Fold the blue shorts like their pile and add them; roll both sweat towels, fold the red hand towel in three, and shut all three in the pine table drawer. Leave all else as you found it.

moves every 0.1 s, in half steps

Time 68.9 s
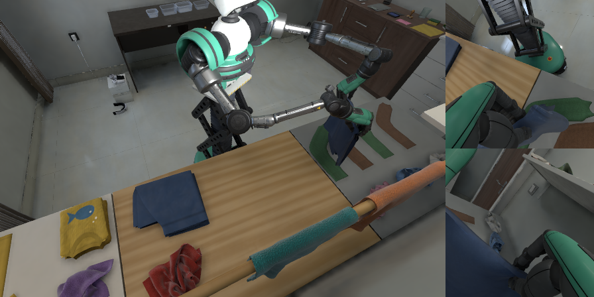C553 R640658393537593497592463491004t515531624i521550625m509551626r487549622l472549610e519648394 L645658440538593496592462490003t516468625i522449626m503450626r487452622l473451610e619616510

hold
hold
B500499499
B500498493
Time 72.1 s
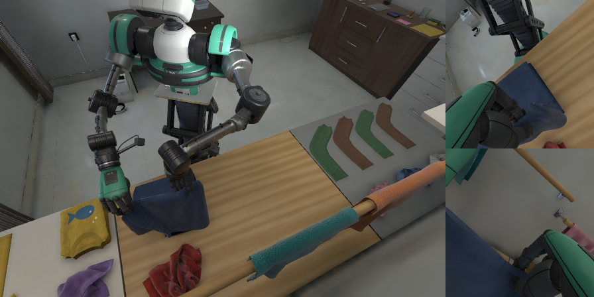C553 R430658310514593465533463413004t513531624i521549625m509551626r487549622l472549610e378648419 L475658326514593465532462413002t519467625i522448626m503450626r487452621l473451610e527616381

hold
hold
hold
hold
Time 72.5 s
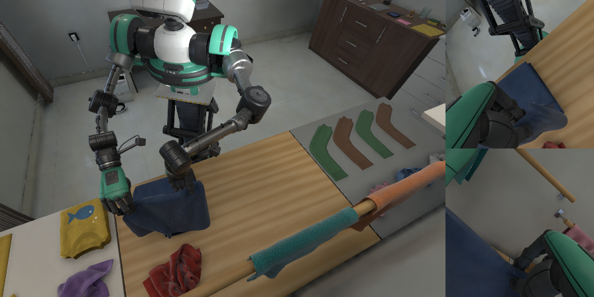C553 R431658310514593465533463413004t513531624i521549625m509551626r487549622l472549610e378648419 L475658326513593465532462413002t519467625i522448626m503450626r487452621l473451610e527616381

R500506497 L502506496
R503514490497502500500 L503514490497500500500
R502522489494502499500 L503524488496502498500
R500526490494502499500 L502528489496502498500
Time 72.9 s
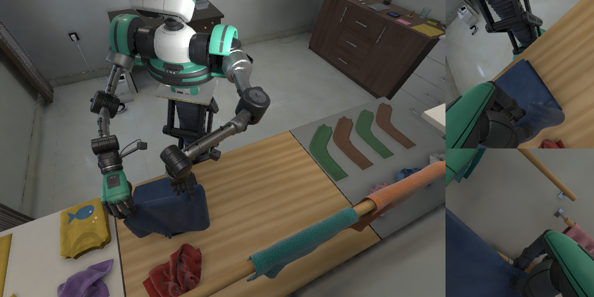C553 R431662308514592463532461414004t513531624i521549625m509551626r487549622l472549610e379649419 L476662324514592463531461414002t519467625i522448626m503450626r487452621l473451610e526617381

R497528500496502498500 L499526498496502498500
R494526509495502496500 L494522509494500499500
R491522522 L492522523494500499500
R490520530494500499500 L490522530496500498500
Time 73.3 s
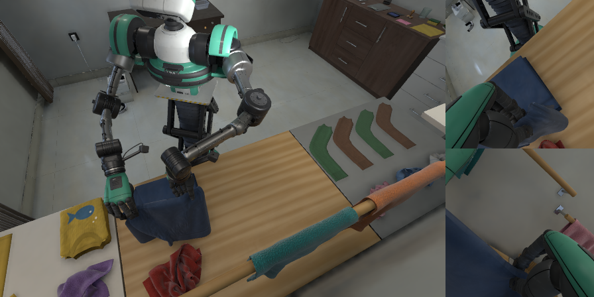C553 R430667310515591460531458415004t513531624i521549625m509551626r487549622l472549610e378653422 L475667327515590460531457415002t519467625i522448626m503451626r487452621l473451610e528620382

R491520532494500499500 L490520530496500498500
R490524527496500498500 L490522527496500498500
R491526524496500498500 L493526525496500498500
R491528522496500498500 L492528523496500498500
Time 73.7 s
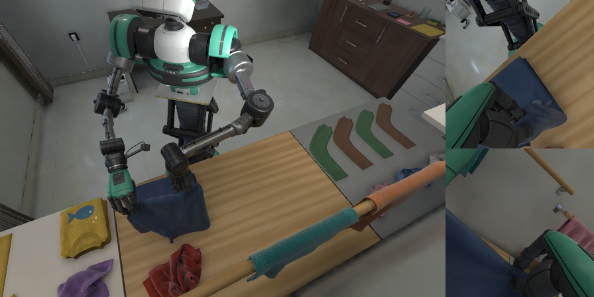C553 R428673316516589457530454416004t513531624i521549625m509551626r487549622l472549610e375659429 L473673332516589457530454416002t519467625i522448626m503451626r487452621l473451610e531623383

R493530520496500498500 L493530520497500500500
R493530520 L494528519496500501500
R494528522496500498500 L494528522494500499500
R492526523496500498500 L492526523
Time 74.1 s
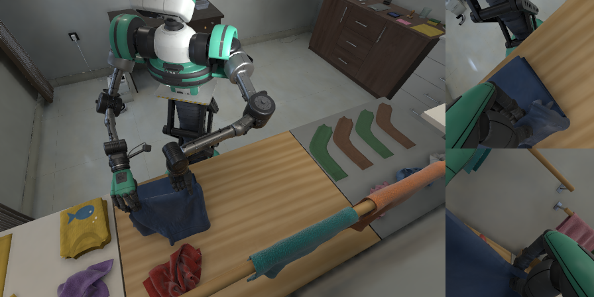C553 R426679320517588455530452418004t513531624i521549625m509551627r487549622l472549610e373663435 L471679336517587454530451418002t519467625i522448626m503451626r487452621l473451610e533626385

R491524524496500498500 L491524524496500498500
R491522524496500498500 L492522526
R491520524 L491518524497500500500
R494516522497500500500 L494516522497500500500e507500502
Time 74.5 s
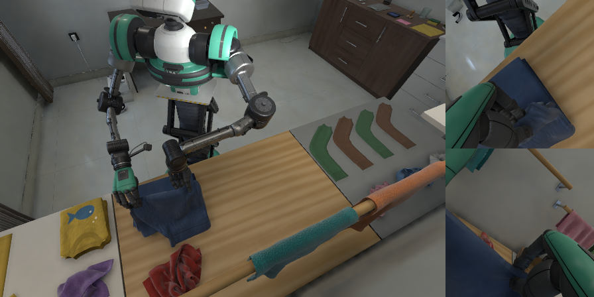C553 R424684325517586453529450419004t513531624i521549625m509551627r487549622l472549610e370666441 L469684341517586453530450419002t519467625i522448626m503451626r487452621l473451610e534628386

R496510518 L496512518
R497508512 L497506512497500500500
L498504507
R498500501
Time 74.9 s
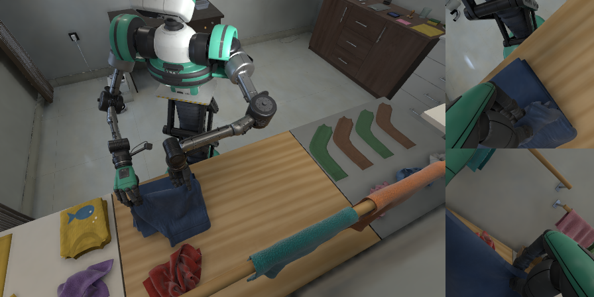C553 R424685327517586452529449419004t513531624i521549625m509551627r487549622l472549610e370668444 L469685343518586451529448420002t519467625i522448626m503451626r487452621l473451610e535628386

hold
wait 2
R500498503497500500500
hold
R498504507 L498502507
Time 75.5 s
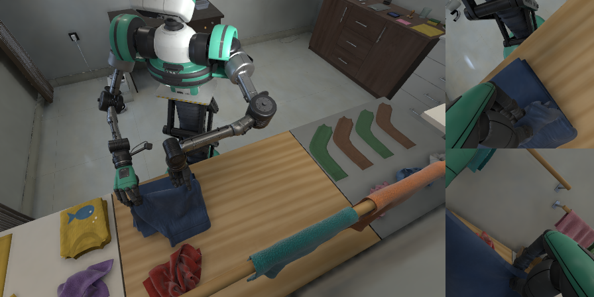C553 R424685327518585451529448420004t513531624i521549625m509551627r487549622l472549610e369668444 L469685343518586451529448420002t519467625i522448626m503451626r487452621l473451610e535628386

R495510514 L495508514499500498500
R491516522499500498500 L492516523496500498500
R490520527496500498500 L490520530
R489524533496500498500 L489522533496500498500
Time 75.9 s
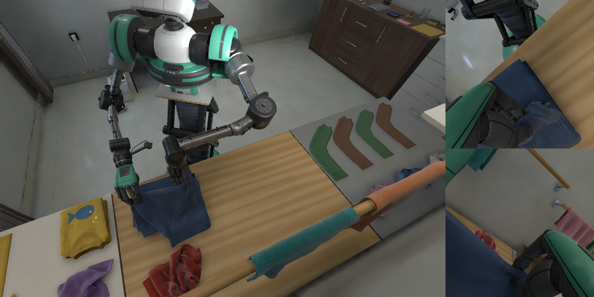C553 R422688331518585450529447420004t513531624i521549625m509551627r487549622l472549610e368670449 L467688347518585450529447420002t519467625i522448626m503451625r487452621l473451610e536630387

R489524533496500498500 L489524533496500498500
R490524530496500498500 L490526530
R490526530496500498500 L490524530497500500500
R490526530 L490524530496500498500
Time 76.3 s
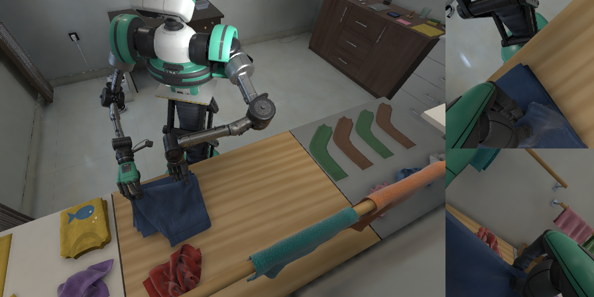C553 R420694337519583448528444422004t513531624i521549625m509551627r487549622l472549610e366672457 L465694353519583448528445422002t519467625i522448626m503451625r487452621l473451610e536633387

R490526530497500500500 L488526531496500498500
R488526531494500499500 L490526530494500499500
R488526531 L490526530
R490526530496500498500 L490526530496500498500
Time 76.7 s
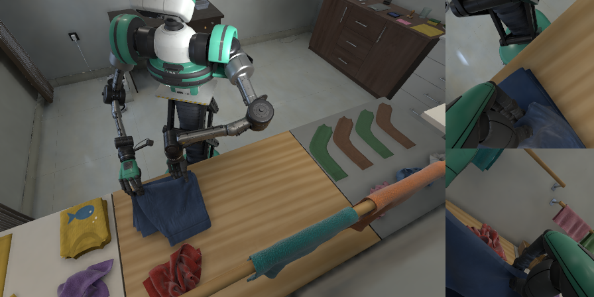C553 R418699344520581445528442423004t513531624i521549625m509551627r487549622l472549610e365673465 L463699360520581445528442424002t519467625i522448626m503451625r487452621l473451610e535636388

R490528527495500496500 L490528530494500499500
R489528528493500498500 L490528530493500498500
R489528528493500498500 L490528530493500498500
R490528527 L489528528
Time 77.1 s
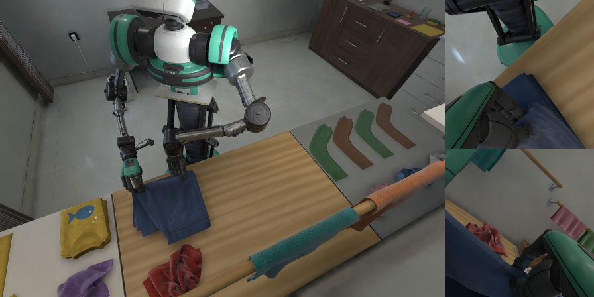C553 R416705349521579442527438426004t513531624i521549625m509551627r487549622l472549610e365674472 L461705366521579442527438426002t519467625i522448626m503451625r487452621l473451610e533639389

R491530529496500498500 L490528527496500498500
R490530527493500498500 L490528527493500498500
R490530527493500498500 L490530527493500498500
R492530526493500498500 L491532529493500498500
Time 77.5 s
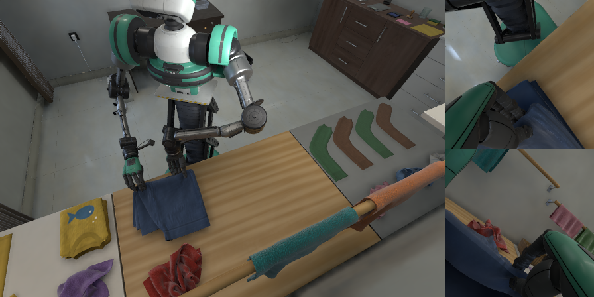C553 R414711354522576439526435428004t513531624i521549625m509551627r487549622l472549610e366675478 L459711371522576439526435428002t519467625i522448626m503451625r487453621l473451610e531642390

R492530526493500498500 L492530526493500498500
R492528523493500498500 L492528523494502499500
R491524519 L493524520494500499500
R493520515496500498500 L496520515496500498500
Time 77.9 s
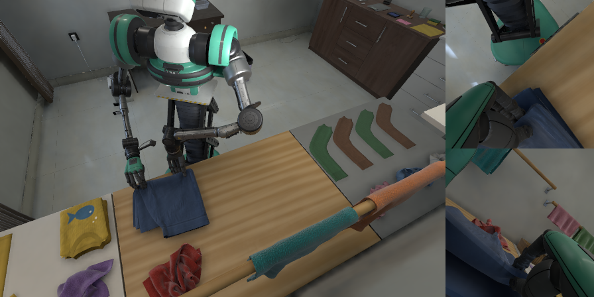C553 R412717359523573436525432431004t513531624i521549625m509551627r487549622l472549610e368676483 L457717375523573436525432431002t519467625i522448626m503451625r487453621l473451610e529646391

R496514511 L497514510
hold
R500502503 L500502503
hold
hold
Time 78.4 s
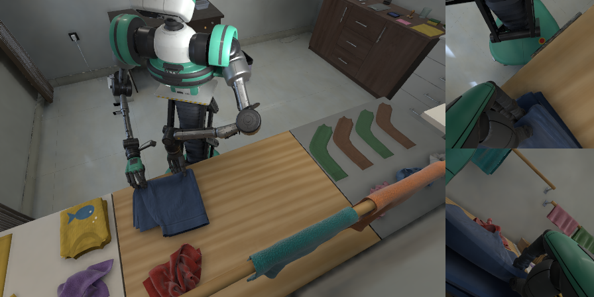C553 R412720361524572435524431432004t513531624i521549625m509551627r487549622l472549610e368676484 L457720377523572435524431432002t519467625i522448626m503451625r487453621l473451610e528647391

R498502504499500498500 L498500504497500500500
R496504508497500500500 L495502506
R493504510497500500500 L493504510496500498500
R492502509496500498500 L493504510
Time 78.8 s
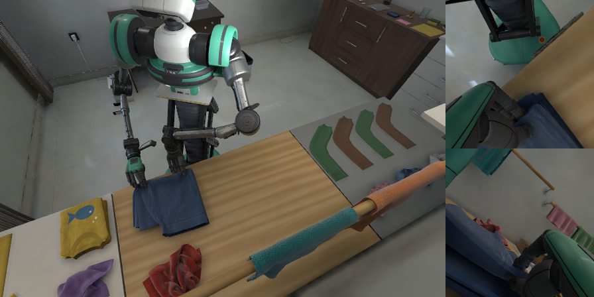C553 R411720362524571434524430433004t513531624i521549625m509551627r487549622l472549610e368676485 L456720378524571434524429433002t519467625i522448626m503451625r487453621l473451610e527648391

R492504509496500498500 L493504508496500498500
R493504508 L493504508
R496504505t506537483
hold
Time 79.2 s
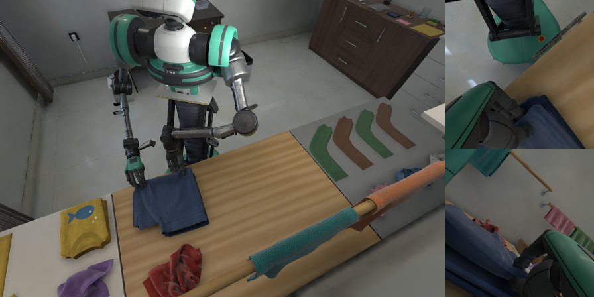C553 R410721363525570433524428434004t513531624i521549625m509551627r487549622l472549610e368675486 L455721380524570432523428434002t519467625i522448626m503451625r487453621l473451610e525649391

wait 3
Rt506536485i497481491 Lt501463483i496523489
Rt504527490i499489495m496494496r500504500l499505500 Lt499473489i498513494m502502497r499494501l499495501
Rt502506498i500507500m496507499r500510500l499516501 Lt497494497i499496499m500489500r499486501l498485501
Rt502492500i500519500m497519500r499520500l500524501 Lt496510500i499483500m500477502r499479500l499478500
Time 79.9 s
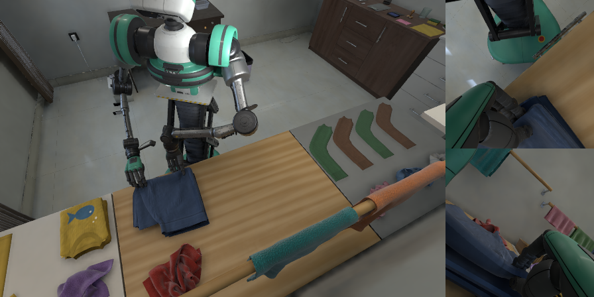C553 R410721363525570433524428434004t513531624i523550626m507552627r487551622l472551610e368675486 L455721380524570432523428434003t519466625i523447626m503449625r487450622l472449610e525649392

Rt502489500i499519500m498515499r501516499l501518500 Lt496513500i499482499m501481500r500484500
Rt501487500i498519498m498515498r501509499l501508499 Lt498515500i498483498m501486499r501491499l501492499
Rt500494501i499508500m499506499r501506499l501504499 Lt499506500i499493499m501494499r501494500l501495499
Ri499502500m500503500r500504500 Lt500501500m500496500
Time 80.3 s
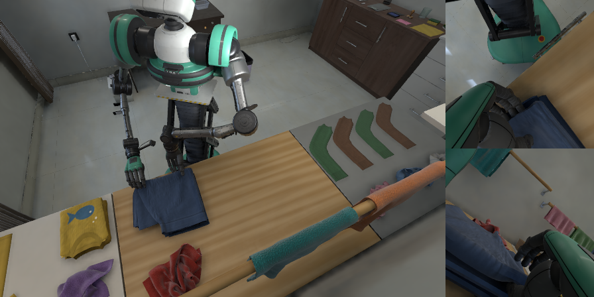C553 R410721364525570433524428434035t515522624i521573625m504572625r488569621l472571610e368675486 L455721380524569432523428435036t515479624i521428624m504429624r487431621l472429610e525649391

Rt500499501
Rm500499500
Lm500498501
R500500500 Li501499501
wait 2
L500500500
R498496504t500500499 L499498506i500499500
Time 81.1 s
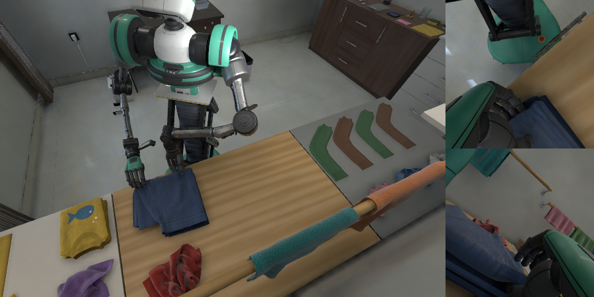C553 R410721364525570433524428434034t515522625i521571625m504572625r487572621l472574610e368675486 L455721380524570432523428434035t515478624i521429626m504428625r487428622l472426609e525649391

R496490511 L497492512m499499501
R493484518 L493486518
R492480523 L491480522i500501500m500502500
R491478524t500500501 L492478523
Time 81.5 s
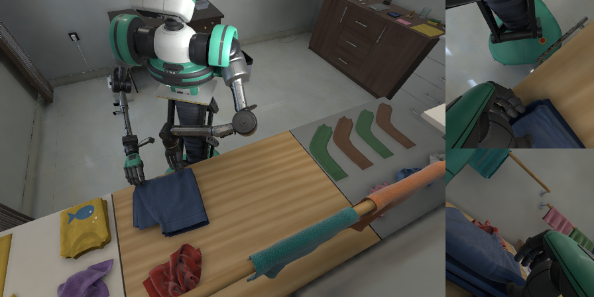C553 R408718367525570433524428434034t515522624i521571625m504572625r487572621l472574610e366674490 L453719383524570432523428434035t515478624i521428626m504427626r487428622l472426609e524649391

R491476522 L492476523
R493476520501500502500 L491474522501500502500e495492494
R494474519504500502500 L491474519504500502500
R494472519506500501500 L494472519506500501500
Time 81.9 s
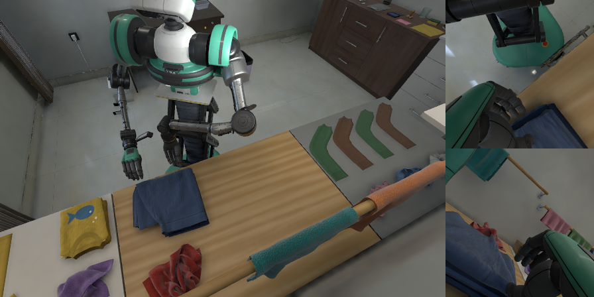C553 R407713372524571434524429433034t515522625i521571625m504572625r487572621l472574610e364671495 L452713388524571433524429434034t515478624i521429626m504429626r487428622l472426609e523648390

R493472518506500501500 L494472519506500501500
R493476518504500502500 L495474516506500501500
R495478514504500502500 L495478514504500502500
R497482510 L496482508504498502500
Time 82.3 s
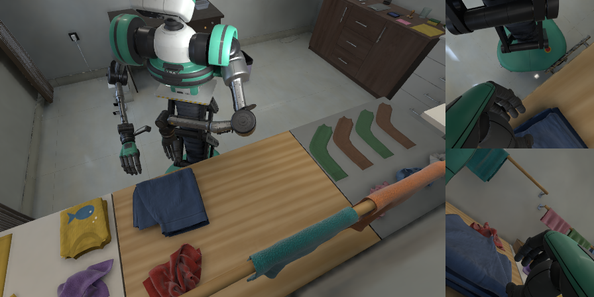C553 R405708375523573436525432431034t515522625i521571625m504572625r487572621l472574610e361668499 L450708392523573436524432431034t515478624i521429626m504429626r487428622l472426609e523647390

R499486506503500500500 L498488504
L500494503
hold
hold
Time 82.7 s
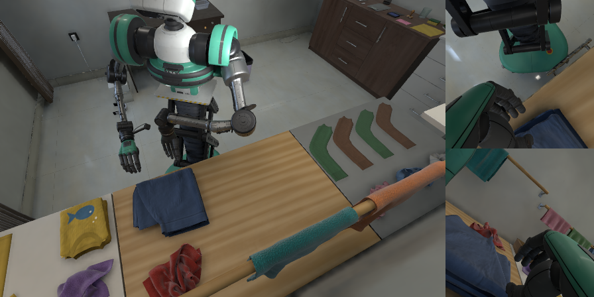C553 R405707376523574437525433430034t515522625i521571625m504572625r487572621l472574610e360667500 L450706392523574437525433431034t515478624i521429626m504429626r487428622l472426609e523647390

hold
hold
hold
R499500498 L502502499
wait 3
R498496497501504494500t500495500i500505500m500505500r500505500l500505500 L501494492502496503500t500505500i500495500m500495500r500495500l500494500
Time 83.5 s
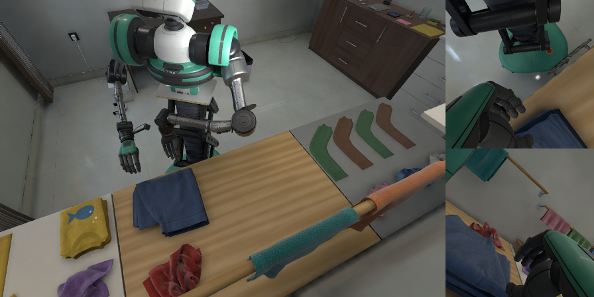C553 R405707376523574437525433430034t515522625i521571625m504572625r487572621l472574610e360667499 L450707392523574437525433431034t515478624i521429626m504429626r487428622l472426609e523647390

R495492494503508488500t500492500i500508500m500508500r500508500l500508500 L504490482505492506500t500508500i500492500m500492500r500492500l500493500
R492486489507514480500 L509486471506486508500l500493500
R489484486510518473500 L513482463508482511500
R488482484510522470500 L513480461511480512500
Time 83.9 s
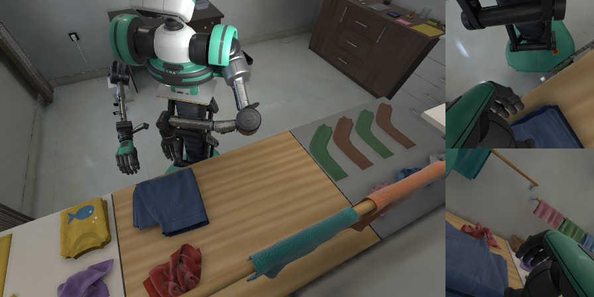C553 R403704374528573438509434426049t515515625i521579625m504579625r487579621l472581610e364669501 L452704387524578442536438430049t515485624i521421626m504421626r487421622l472419609e528645390

R489482486510522470500 L512480459511480512500
R489482486509520471500 L510480460508480511500
R488482484509520471500 L510482460508480511500
R488482484509522471500 L510482460508480511500
